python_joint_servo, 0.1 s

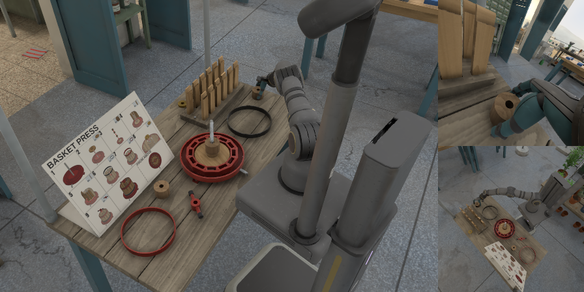R joints 38 78 -18 51 76 27 -43, 555 -407 28, 28 25 -93, 67 -75 0, 67, tips 13 0 105, 18 79 106, 3 79 105. Torso joints 589. Base. Camera -308 763 1108, 49 -52 -70, -73 -69 0
arm.servo_j([0.661, 1.355, -0.315, 0.894, 1.328, 0.475, -0.753])
arm.gripper.move(0.067)
arm.move_thumb(0.013, 0.000, 0.105)
arm.move_index(0.018, 0.079, 0.106)
arm.move_middle(0.003, 0.079, 0.105)
torso.move(0.589)
base.move(0.000, 0.000, 0.000)

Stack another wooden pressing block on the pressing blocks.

arm.servo_j([0.661, 1.354, -0.315, 0.895, 1.328, 0.475, -0.754])
arm.gripper.move(0.059)
arm.move_thumb(0.013, 0.004, 0.105)
arm.move_index(0.018, 0.075, 0.106)
arm.move_middle(0.003, 0.074, 0.105)
